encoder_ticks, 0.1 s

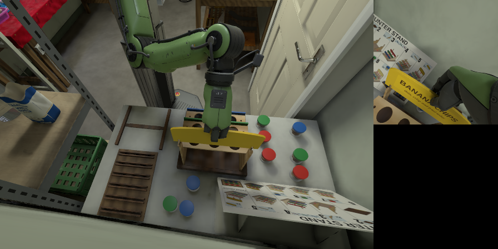R joints 30 36 89 -103 54, 536 -484 307, -4 -1 -100, 37 -93 0, 1, tips 15 39 124, 23 55 125, 6 55 125, -10 38 59. Torso joints 861. Base. Camera 599 -722 741, -29 43 -85, 88 48 -6
2393,2459,3065,871,2657,1,15,39,124,23,55,125,6,55,125,-10,38,59,861,0,0,2048

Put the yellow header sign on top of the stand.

2394,2458,3063,873,2657,1,17,57,118,22,47,122,5,47,121,-10,38,59,861,0,0,2048
